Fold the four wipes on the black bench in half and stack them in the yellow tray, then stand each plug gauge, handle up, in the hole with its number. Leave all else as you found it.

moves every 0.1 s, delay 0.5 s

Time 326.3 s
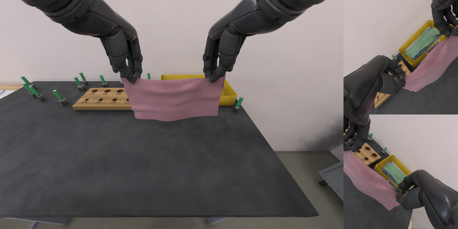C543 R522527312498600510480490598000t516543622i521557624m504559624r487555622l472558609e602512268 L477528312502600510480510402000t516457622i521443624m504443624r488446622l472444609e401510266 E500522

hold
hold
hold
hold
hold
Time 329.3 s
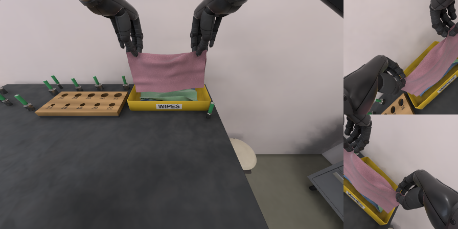C543 R518522344495598518476482595000t516543622i521557624m504559624r487555622l472558609e588514276 L473522344505598518476518405000t516457622i521443624m504443624r488446622l472444609e405514273 E500522

R501506519 L500506518501501500500
R500505519500498500500 L500505519
R500507518 L500507518500501500500
R500506515 L500506515500501500500
R500504511 L500504511
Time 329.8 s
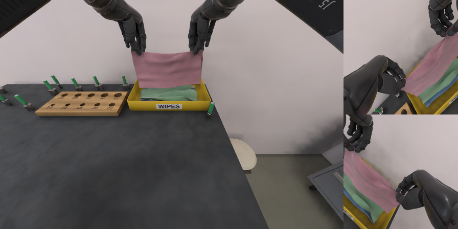C543 R518525355495598519473481594000t516543622i521557624m504559624r487555622l472558609e583517279 L473525355505598518473519406000t516457622i521443624m504443624r488446622l472444609e410516277 E500522

hold
R500499500501500500500 L500499501
hold
hold
hold
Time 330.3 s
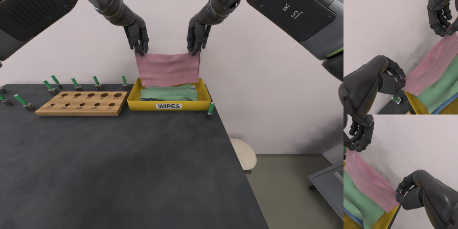C543 R518529365495598518471481594000t516543622i521557624m504559624r487555622l472558609e578519282 L473529364505598518471519406000t516457622i521443624m504443624r488446622l472444609e414518280 E500522

hold
hold
hold
hold
hold
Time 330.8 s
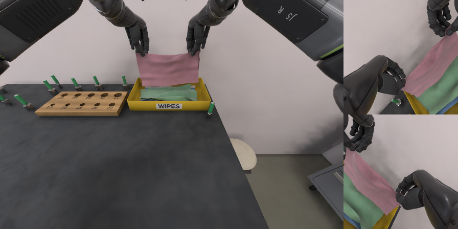C543 R518529366495598519471480594000t516543622i521557624m504559624r487555622l472558609e578519282 L473529366505598519471520406000t516457622i521443624m504443624r488446622l472444609e414519280 E500522

hold
hold
hold
hold
hold
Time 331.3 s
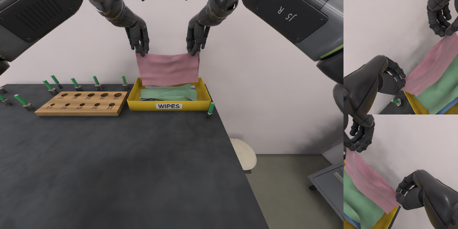C543 R518529366495598519471480594000t516543622i521557624m504559624r487555622l472558609e578519282 L473529366505598519471520406000t516457622i521443624m504443624r488446622l472444609e414519280 E500522

hold
hold
hold
hold
hold
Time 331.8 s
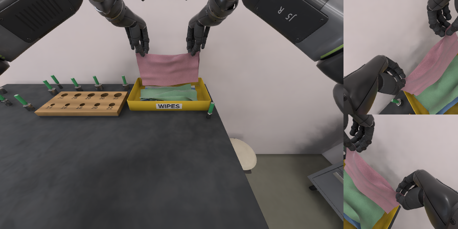C543 R518529366495598519471480594000t516543622i521557624m504559624r487555622l472558609e578519282 L473529366505598519471520406000t516457622i521443624m504443624r488446622l472444609e414519280 E500522

hold
R500500502500499501500 L500499501501501499500
R500501506 L500500505
R500503510501498501500 L499502510501502499500
R500504513 L500503514501502500500
R500505515502498500500 L500503515501502500500
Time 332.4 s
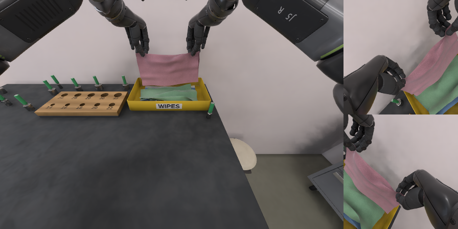C543 R518529366495598519471480594000t516543622i521557624m504559624r487555622l472558609e578519282 L473529366505598519471520406000t516457622i521443624m504443624r488446622l472444609e414519280 E500522

R500504516502497501500 L500503515501502500500
R500505515 L499503515502502499500
R500505515501498501500 L499503515502502499500
R499505513501498500500 L499503513502502499500
R499504511502498500500 L500503510
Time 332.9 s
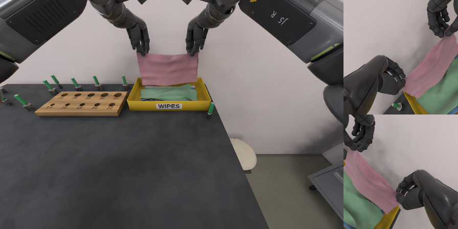C543 R518531370493598520470479593000t516543622i521557624m504559624r487555622l472558609e577521283 L473530370507598520469521407000t516457622i521443624m504443624r488446622l472444609e416520281 E500522

R500505510 L500503508501502500500
R501505510502499501500 L500503508501501500500
R500505510501498501500 L500503509502502500500
R501505509 L500504508
R500505505501499500500 L500504504
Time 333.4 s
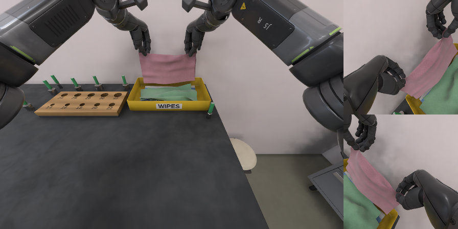C543 R518533378492597521466477591000t516543622i521557624m504559624r487555622l472558609e571523285 L472532378509597522466523409000t516457622i521443624m504443624r488446622l472444609e421522284 E500522

R500506500 L500504500
R501506497 L500504497
R501506496 L500505496
R500506494500501500500 L500505494e495501500
R500506491499501500500 L500505491499499500500
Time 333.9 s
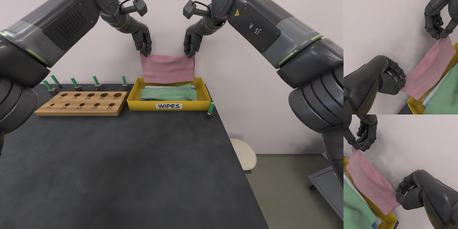C543 R518536383490597522464476590000t516543622i521557624m504559624r487555622l472558609e567525287 L472534382509597523464525410000t516457622i521443624m504443624r488446622l472444609e424524285 E500522

R500505488498501500500 L500504488
R500505487498501499500 L500504487498498500500
R500506488498502499500 L500506488498498501500
R500507488 L501507488498498501500
R500507488499502500500 L500508488499498501500
